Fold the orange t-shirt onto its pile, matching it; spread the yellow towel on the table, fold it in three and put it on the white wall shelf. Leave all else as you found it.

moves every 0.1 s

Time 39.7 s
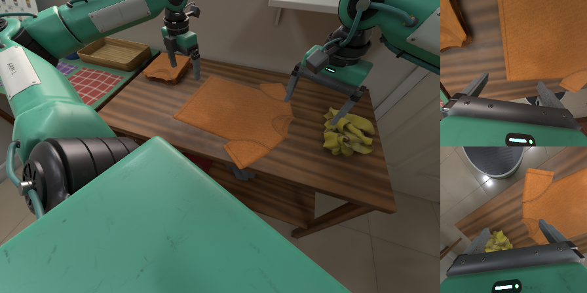C554 R556570329500600499425501566110e620529262 L471582392501600500575500434110e390543351 E541555

R500499499 L500499499
E495490
E484464
R500499498 E468430
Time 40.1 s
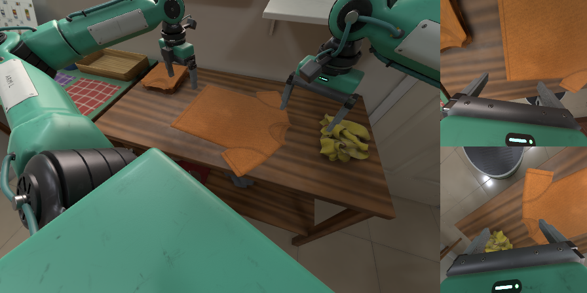C552 R554571329500600499424501565110e619530264 L468583390501600500576500435110e388544348 E540552

E455402
E449389
E453397
E466425
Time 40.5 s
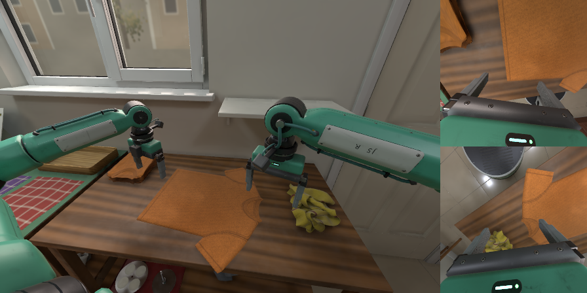C526 R532581332500600499412501547110e609540282 L434593374501600500588500453110e365554315 E528526

hold
hold
hold
hold
hold
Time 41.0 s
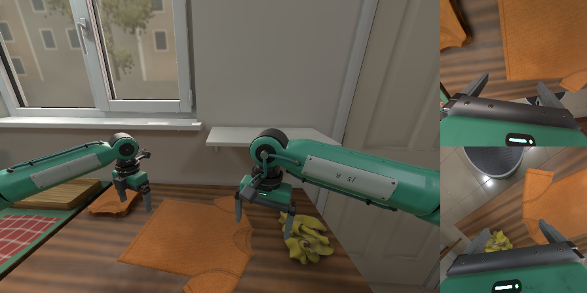C520 R527584333500600499409501542110e607542287 L428596370501600500590500457110e361557307 E525520

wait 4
R501500499e500499501 Le500495500
Re500497501 Le500492500
Re501495502 L501499498e500490500
Re501495502 Le500489500
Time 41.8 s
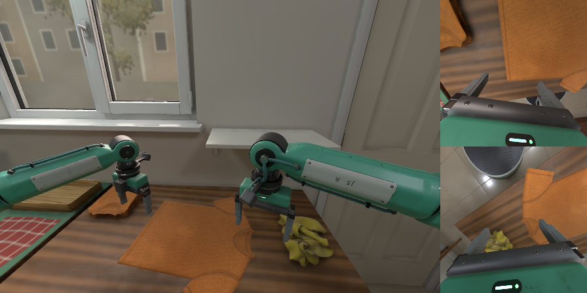C520 R527587333500600499409501542110e607544287 L428598370501600500590500457110e361557307 E525520

Re501494502 Le499487499
Re500494502 L500500499e499486499
Re500492502 Le500484500
R500500499e501491502 Le500482500
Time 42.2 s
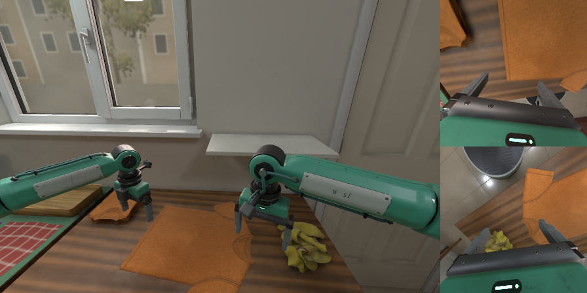C520 R527594333500600499409501542110e608548287 L428606369501600500590500457110e361559307 E525520

Re501491502 Le500481500
Re501491502 Le500480500
Re500491501 Le500479501
Re500490501 L500499499e501478501
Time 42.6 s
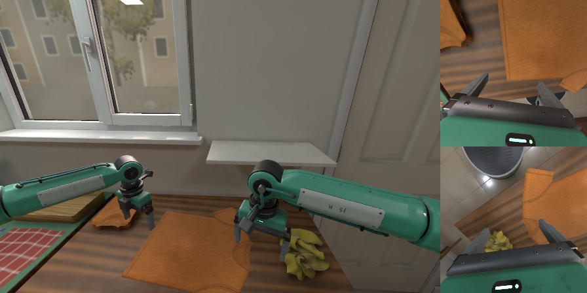C520 R527604333500600499409501542110e608553288 L428616369500600500590500457110e360561306 E525520

Re500491501 Le501480501
Re500493501 Le501482502
Re500493501 L500499498e501483502
Re500492501 Le501482502
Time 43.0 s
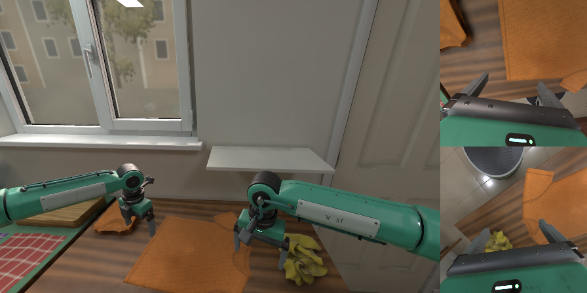C520 R527610333500600499409501542110e609556288 L428622369501600500590500457110e360559306 E525520

Re499492501 Le502481503
Re499493501 Le502482504
R501499498e499494501 L500498499e502483504
Re499493501 Le502482504
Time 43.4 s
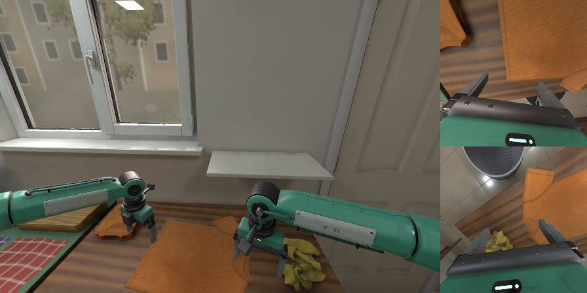C520 R527618332500600499409501542110e609560288 L428630369501600500590500457110e361561307 E525520

Re499493501 Le503481504
Re499495501 Le502485504
hold
R500498499 L500498498
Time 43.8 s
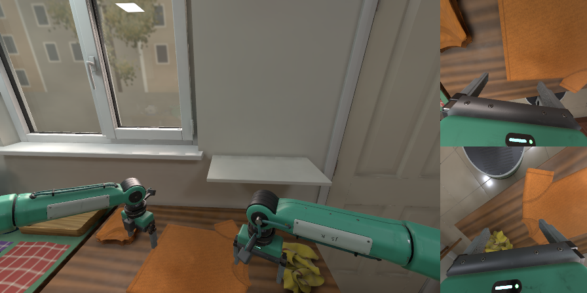C520 R527623332500600499409501542110e609563288 L428635369501600500590500457110e361561308 E525520

hold
hold
hold
L501498499
R503499498 L503499499 B500501501
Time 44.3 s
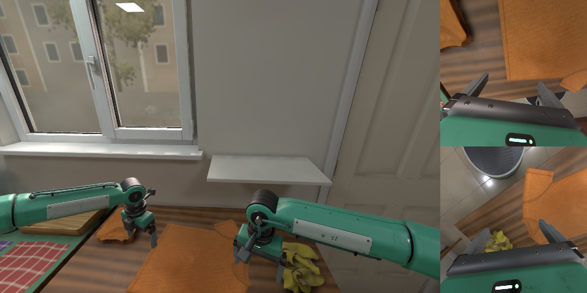C520 R527623332500600499409501542110e609563288 L428635369501600500590500457110e361561308 E525520

R506499497500501500500 L506499500500501500500 B500502503
R509499497 L510499500 B499503506
R512499496500502500500 L514498501500502500500 B499504508
R515499494 L518498502 B499506510
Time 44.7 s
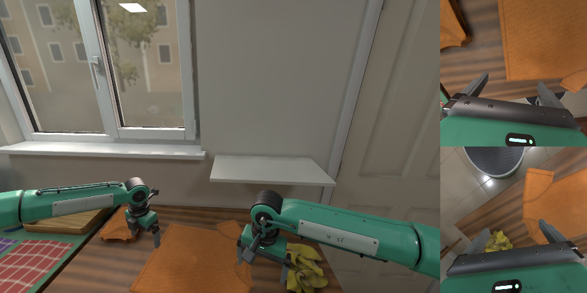C520 R530623332500600499410501544110e611563286 L431635370501600500590500456110e363558311 E525520

R518499493500502500500 L521498503501502500500 B499507512
R521499493500503500500 L524499503501503500500 B498508514
R523499492500504500500 L528499502500504500500e521483524 B498509516
R525498491500504500500 L531498503500504500500e524482526 B498511518
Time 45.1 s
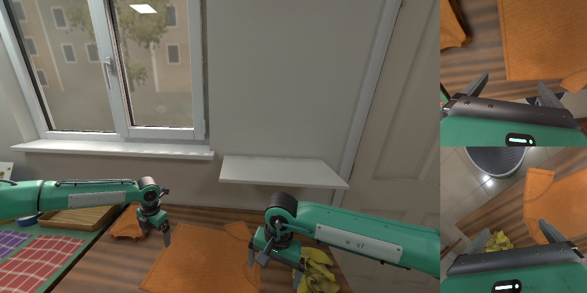C520 R538623329500600499412500548110e618563282 L441635372500600501588500452110e370553319 E525520

R527499490500504500500 L533499503500504500500e526483526 B497512519
R529500489500504500500 L536499503500504500500e528486526 B497512521
R530499487500504500500 L538499501500504500500e532487527 B497513522
R532498486500505500500 L540498501500505499500e534488526 B497513523
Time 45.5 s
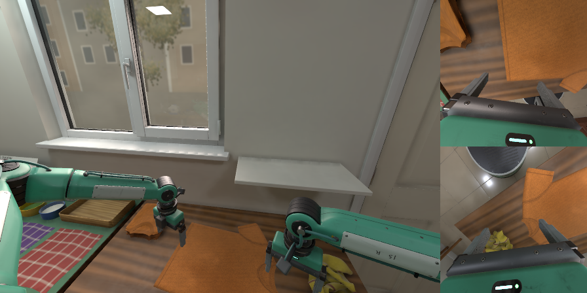C520 R548624326500600499414500552110e626563275 L454636373500600500585500448110e380547329 E525520

R534499485500505500500 L542499501500505499500 B497514524
R533499484500505500500 L542499501501505500500 B497514525
R533499484500505500500 L543498500501505500500 B497514525
R533499484500505499500 L543499499500505500500e538492521 B497514524
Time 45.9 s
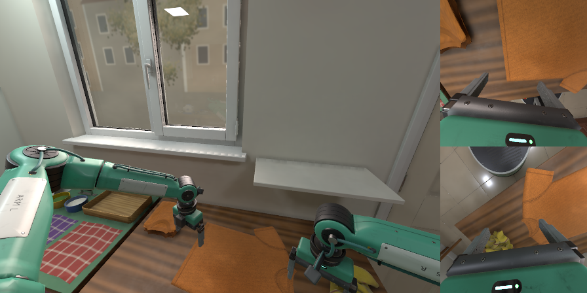C520 R563624319500600499419500559110e637563263 L473635374500600501581500441110e395544339 E525520

R533499482500505499500 L543499498500505500500e540493520 B497515524
R532499482500505500500 L542499497500505500500e540496518 B497515524
R531499482500505500500 L541499496500505499500e537498515 B497514524
R530499482500505500500 L539499495500505499500e536499513 B497513524
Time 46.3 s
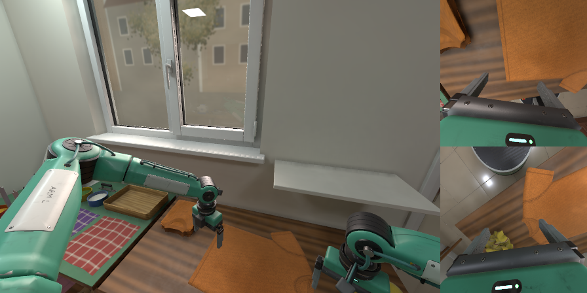C520 R577624312500600499424500564110e646563250 L490636373500600500576500435110e411542346 E525520

R528499482500504500500 L538498496500505500500 B497513522
R527500482500504500500 L536499495500504500500 B497512521
R524499484500504500500 L533499495500504500500 B497511519
R521499485500504500500 L530499495501504499500 B498510519
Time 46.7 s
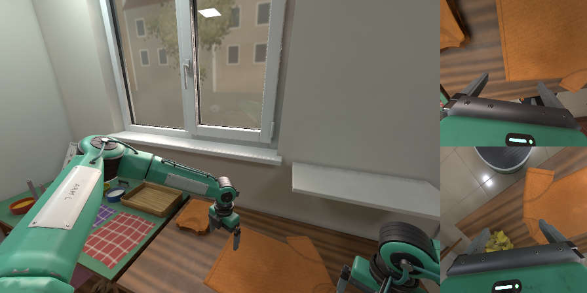C520 R586624306500600500427500568110e651564239 L503636372500600500573500431110e423542350 E525520

R520499486500503500500 L528499495501503499500e527500505 B498510517
R517499487500503500500 L524499495500503500500 B498509515
R515499488500503500500 L521498496 B498508512
R512499490 L517499495500502500500 B499506510
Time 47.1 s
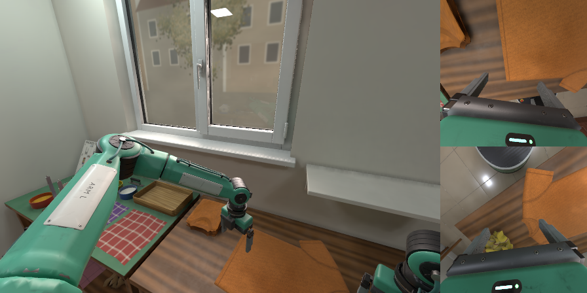C520 R594623301500600500430500572110e654564229 L515635371500600500569500428110e433541351 E525520

R509500492500502500500 L513499496 B499504508
R506500495e500497496 L509500498500501499500 B499503506
R504499496 L506499498500501500500 B500502504
hold
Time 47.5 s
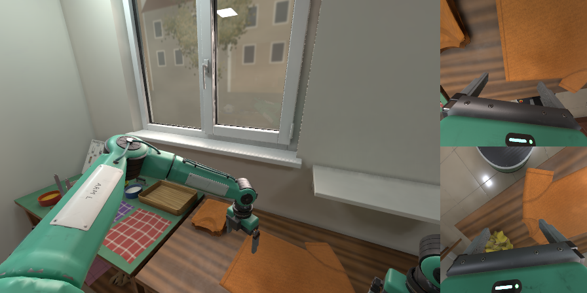C520 R598623298500600500432500573110e655563225 L520635370500600500568500427110e438542352 E525520

hold
hold
hold
hold
E496503
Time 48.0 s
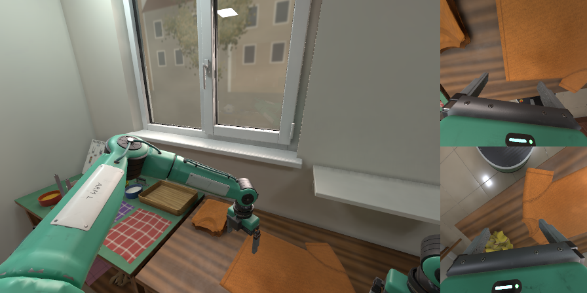C520 R598623298500600500432500573110e655563225 L520635370500600500568500426110e438542352 E525520

E478521
E449550
E422578
E410590
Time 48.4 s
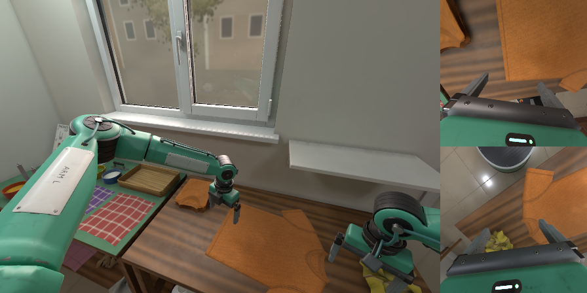C529 R585620314500600500421500562110e653559251 L497631372500600500579500438110e418538342 E516529

E422579
E449551
hold
hold
